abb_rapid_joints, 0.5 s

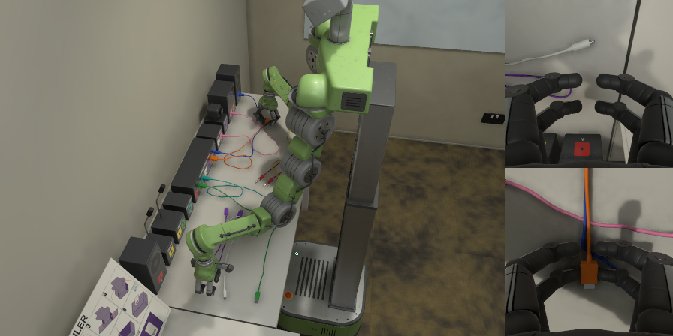R joints 49 1 22 73 146 130 103, 372 -448 854, 8 23 -97, 96 -29 1, 14, tips 18 -16 131, 18 14 131, -18 17 131, -18 -17 131. L joints 51 11 11 90 122 145 -19, 349 526 925, 0 0 -100, 0 100 0, 14, tips 19 15 130, 18 -15 130, -18 -16 130, -18 15 130. Torso joints 820. Base. Camera -31 1261 2249, 20 -69 -70, -97 -24 -4
T_ROB_R: MoveAbsJ [48.8,1.5,21.9,73.3,145.6,130.2,103.4], vmax, fine, tool0;
T_ROB_R: g_MoveTo 13.9;
T_ROB_R: Set_thumb [18.3,-16.0,130.9];
T_ROB_R: Set_index [18.4,13.9,130.8];
T_ROB_R: Set_middle [-18.4,17.1,131.1];
T_ROB_R: Set_ring [-18.4,-17.0,131.0];
T_ROB_L: MoveAbsJ [50.9,10.8,10.6,90.2,122.2,145.4,-18.6], vmax, fine, tool0;
T_ROB_L: g_MoveTo 14.4;
T_ROB_L: Set_thumb [18.5,15.2,130.4];
T_ROB_L: Set_index [18.4,-15.2,130.4];
T_ROB_L: Set_middle [-18.4,-15.5,130.4];
T_ROB_L: Set_ring [-18.4,15.4,130.5];
Set_torso [819.9];
Set_base [0.0,0.0,0.0];

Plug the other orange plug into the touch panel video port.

T_ROB_R: MoveAbsJ [48.8,1.6,21.7,73.1,145.8,130.0,103.4], vmax, fine, tool0;
T_ROB_R: g_MoveTo 0.0;
T_ROB_R: Set_thumb [18.3,-8.5,129.9];
T_ROB_R: Set_index [18.4,4.7,129.9];
T_ROB_R: Set_middle [-18.4,17.9,131.2];
T_ROB_R: Set_ring [-18.4,-18.6,131.0];
T_ROB_L: MoveAbsJ [50.9,10.8,10.6,90.2,122.1,145.5,-18.7], vmax, fine, tool0;
T_ROB_L: g_MoveTo 14.3;
T_ROB_L: Set_thumb [18.5,15.1,130.4];
T_ROB_L: Set_index [18.4,-15.8,130.6];
T_ROB_L: Set_middle [-18.4,-15.3,130.3];
T_ROB_L: Set_ring [-18.4,16.0,130.6];
Set_base [0.1,0.0,0.0];
